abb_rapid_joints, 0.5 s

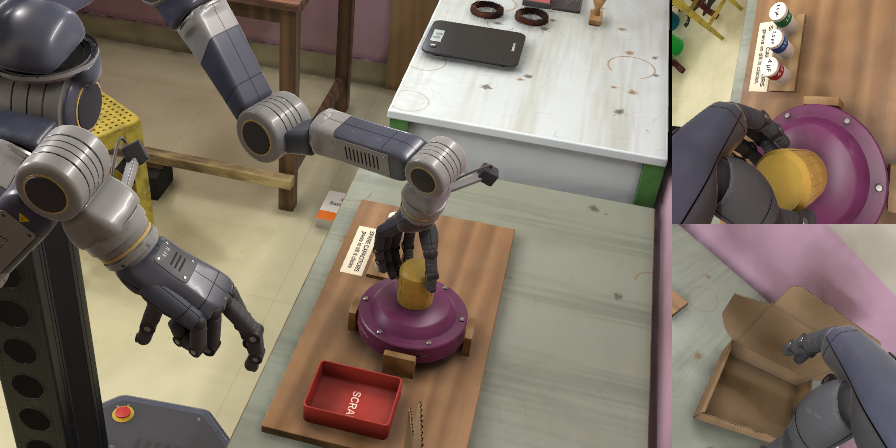R joints 95 66 -42 106 77 -104 -5, 347 -470 406, 0 0 -100, 100 0 0, 96, tips 15 -12 123, 24 105 124, 6 106 125, -10 40 66, -21 39 60. L joints -26 52 0 45 -9 -112 150, 539 16 136, 20 -27 -94, 55 -77 34, 63, tips 17 -7 124, 21 -85 125, 4 -86 125, -13 -80 122, -28 -82 109. Torso joints 675. Base. Camera 599 -1160 1123, -13 78 -61, 98 19 4
T_ROB_R: MoveAbsJ [95.1,65.9,-41.6,106.5,77.0,-103.6,-5.3], vmax, fine, tool0;
T_ROB_R: g_MoveTo 96.0;
T_ROB_R: Set_thumb [15.1,-12.3,123.0];
T_ROB_R: Set_index [23.9,105.4,124.4];
T_ROB_R: Set_middle [6.0,106.3,125.3];
T_ROB_R: Set_ring [-9.9,39.8,66.0];
T_ROB_R: Set_little [-21.4,38.5,59.8];
T_ROB_L: MoveAbsJ [-26.3,52.0,-0.1,44.9,-8.6,-111.8,149.7], vmax, fine, tool0;
T_ROB_L: g_MoveTo 63.1;
T_ROB_L: Set_thumb [16.7,-7.2,124.4];
T_ROB_L: Set_index [21.2,-84.9,125.4];
T_ROB_L: Set_middle [3.9,-85.8,125.3];
T_ROB_L: Set_ring [-12.8,-79.8,121.6];
T_ROB_L: Set_little [-27.6,-82.1,109.2];
Set_torso [674.9];
Set_base [0.0,0.0,0.0];

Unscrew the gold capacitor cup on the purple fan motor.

T_ROB_R: MoveAbsJ [95.0,66.1,-41.6,106.3,77.0,-103.6,-5.3], vmax, fine, tool0;
T_ROB_R: Set_thumb [14.9,-12.0,123.1];
T_ROB_R: Set_index [23.1,105.6,124.3];
T_ROB_R: Set_middle [6.1,106.3,125.3];
T_ROB_R: Set_ring [-10.0,39.8,65.7];
T_ROB_R: Set_little [-21.1,38.5,59.1];
T_ROB_L: MoveAbsJ [-20.5,46.1,-13.7,56.3,-6.9,-105.6,102.1], vmax, fine, tool0;
T_ROB_L: g_MoveTo 68.1;
T_ROB_L: Set_thumb [15.0,-4.9,124.4];
T_ROB_L: Set_index [21.3,-87.2,125.4];
T_ROB_L: Set_middle [3.8,-88.0,125.3];
T_ROB_L: Set_ring [-12.8,-88.1,121.6];
T_ROB_L: Set_little [-26.6,-87.4,109.3];
Set_base [0.1,-0.1,0.0];
